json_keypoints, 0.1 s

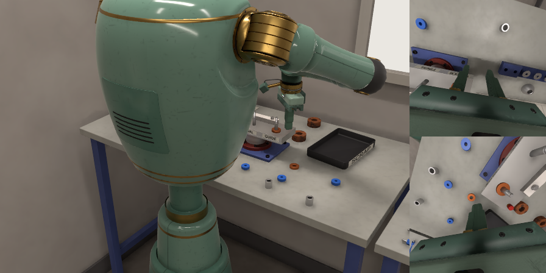R 391 -114 145, 0 0 -100, 67 75 0, 0. L 342 168 135, 1 -1 -100, 0 100 -1, 38. Base. Camera -816 -722 798, 70 55 -46, 61 -79 -3
{"right": {"points": [391.0, -114.8, 265.4, 384.7, -121.9, 145.4, 398.0, -106.9, 145.5]}, "left": {"points": [341.6, 169.1, 255.1, 342.3, 197.5, 134.9, 342.2, 139.4, 135.2]}, "base": [0.0, 0.0, 0.000]}

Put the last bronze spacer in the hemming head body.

{"right": {"points": [392.6, -114.7, 265.6, 385.7, -121.8, 145.6, 399.0, -106.9, 145.6]}, "left": {"points": [341.5, 168.5, 254.5, 341.8, 197.1, 134.4, 341.7, 139.0, 134.6]}, "base": [0.0, 0.1, 0.000]}
